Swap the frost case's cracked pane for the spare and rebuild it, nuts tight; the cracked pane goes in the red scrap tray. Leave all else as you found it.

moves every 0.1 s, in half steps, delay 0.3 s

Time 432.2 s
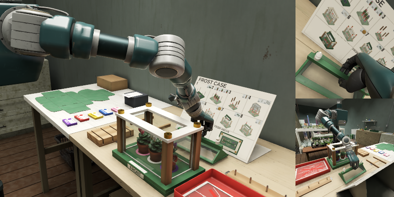C519 R555628504499600500575500566015t515531624i524560626m506561625r490541566l479539559e512531425

Rt501512496i499491498m500495497r500500497l500500497
R496498499t501515495i499492497m499493497
Rr500500497
Ri498492497m500493497r499500497l501501498
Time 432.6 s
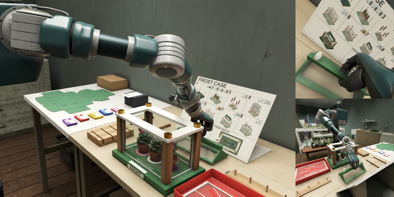C519 R555628504499600500575501566013t515532624i524559626m506560625r490541565l479539559e512531425

Rt501515495l501501498
Rr500500497l501501498
R496484499r500501497l500500498
R496462499
R496434501r500501497l500500498
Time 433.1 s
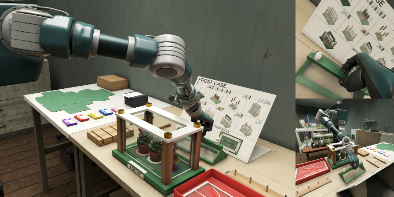C519 R555628504499600500575501566011t515533624i523559625m507559625r490541561l479540555e512531425

R496408501
R496392499
R494388498m499493497r500501499l500501499
R494388500e501438477
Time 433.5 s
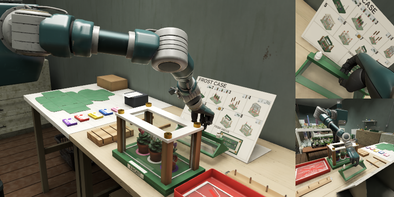C519 R555619504499600500575500566011t515533624i523559625m507559625r490541558l479540553e513526422

R496388501e498438480
R492390499
R485394493
R466412480
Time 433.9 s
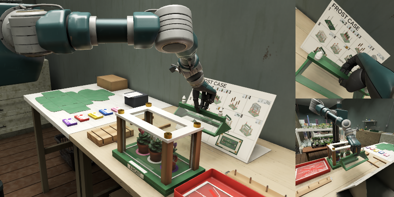C519 R555594504500600500575500566011t515533624i523559625m506559625r490542557l478541552e514512415

R437444460
R415472446500502500500
R408490442e489488437
R405500443
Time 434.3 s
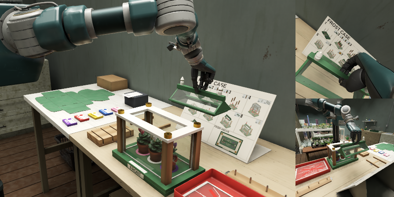C519 R550574501500600500575500566011t515533624i523559625m506559625r490542556l478541552e513501408

R405502443499502502500
R405502443
R407502444499502502500
R416508449
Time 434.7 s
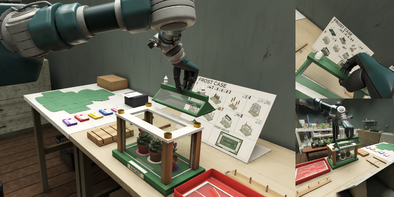C519 R531572488500600500576500565011t515533624i523559625m506559625r490542556l478541552e511498393

R430518458e489514463
R454520474500500500500e494510481
R478510490
hold
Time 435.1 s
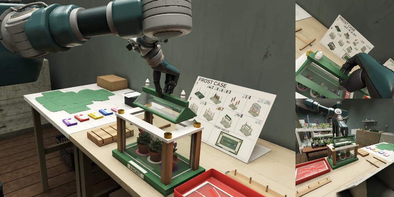C519 R512573476499600501577500564011t515533624i523559625m506559625r490542556l478541552e508501381

hold
hold
hold
R498506499
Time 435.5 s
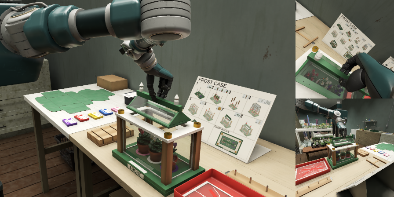C519 R508576474499600501577500564011t515533624i523559625m506559625r490542556l478541552e507503379

R498514499497502501500
R497514501
R497506501
hold
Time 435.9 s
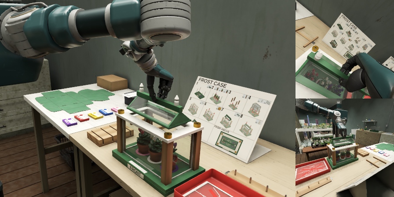C519 R509577474499600501577501564011t515533624i523559625m506559625r490542556l478541552e507503379

hold
R496498501
hold
hold
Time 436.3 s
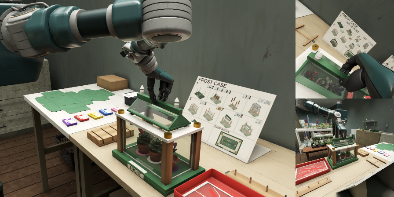C519 R509578474498600500577502563011t515533624i523559625m506559625r490542556l478541552e508503380

hold
R496500501501500498500
R496502501
R496506501501498498500
R496508501
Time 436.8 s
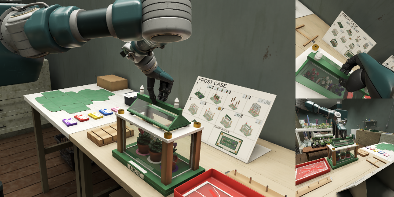C519 R509578474498600500577501563011t515533624i523559625m506559625r490542556l478541552e508503380

R496510501500500500500e500520494
R496510501
hold
hold
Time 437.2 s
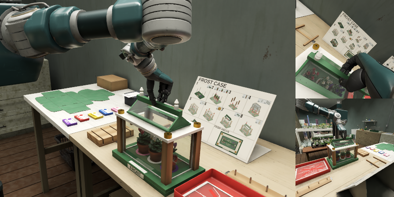C519 R508580474500600500577500564011t515533624i523559625m506559625r490542556l478541552e508504381

hold
Rt501507498i500496499m500496499
Rt501500500i500500501m500499500
R498500499t500499500i500501500m500501500
R498498499t500499500i500502500m500502500
Rt500498500i500502499m500503500
R496496501t500498500i500503500m500503500
Rt500491500i500510500m500509500r500499502l500499502
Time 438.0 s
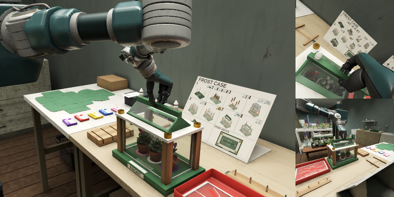C519 R508581474499600500577500564014t516531624i524560626m506559625r490542556l478541552e508506380

Rt500490500i500512500m500512500r500498506l500498505
Ri500510500
hold
Rr500500502l501500502
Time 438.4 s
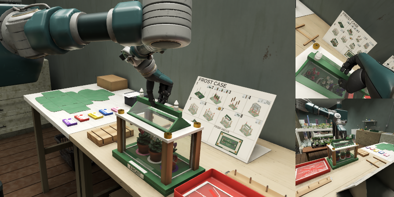C519 R508581474499600500577500564021t515528624i524564626m506564625r490542557l478541552e508506380

R497496501r500500502
R497476501l501500502
R496452501t500498500i500502500m500502500r500500502l500500502
R492430497r500500502
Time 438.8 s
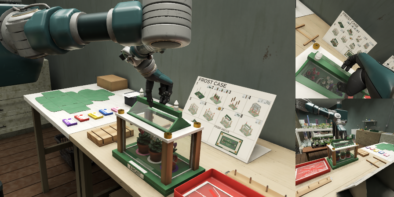C519 R508581474499600500577500564039t515520624i524574626m506574625r490540562l478539557e508506380

R487418494t500497500i500503500m500503500
R479416487t500494500i500506500m500505500
R475420481t500497500i500503500m500502500
R475432481t500493500i500507500m500507500
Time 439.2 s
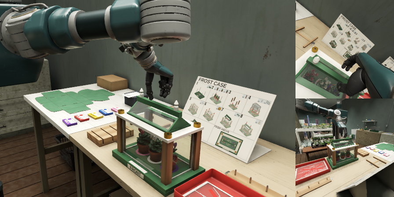C519 R508572474499600500577500564042t515518624i524575626m506575625r490540565l479539559e506504378

R477448486
R485472493
hold
hold
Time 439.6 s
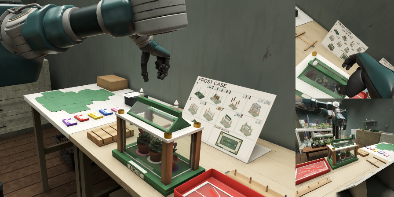C519 R504554470500600501577500564051t515514624i524580626m506580625r490540566l479539559e503500372

R496500501
hold
hold
hold
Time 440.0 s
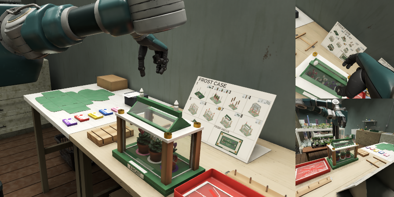C519 R503551469499600500577500564060t515510624i524584626m506584625r490540566l479539559e503499372

hold
hold
R497498503e498494499
hold
R497500501
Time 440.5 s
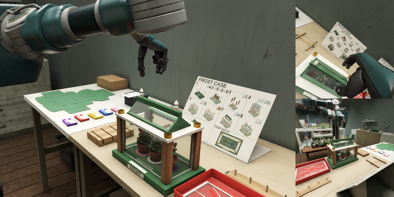C519 R503551469499600500577500564060t515510624i524584626m506584625r490540566l479539559e503499372

hold
hold
hold
hold
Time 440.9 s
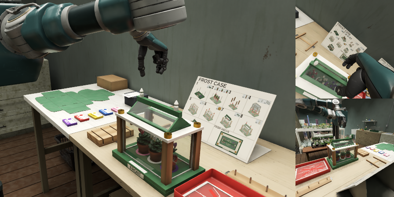C519 R503551469499600500577500564060t515510624i524584626m506584625r490540566l479539559e503498372

hold
hold
hold
hold
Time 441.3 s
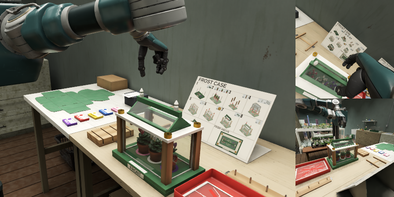C519 R503551469499600500577500564060t515510624i524584626m506584625r490540566l479539559e502498372

hold
hold
hold
hold
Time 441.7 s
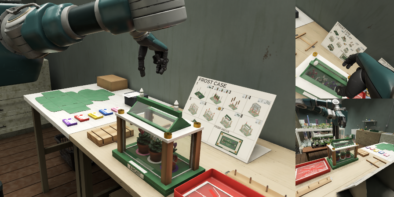C519 R503551469499600500577500564060t515510624i524584626m506584625r490540566l479539559e502498372

done
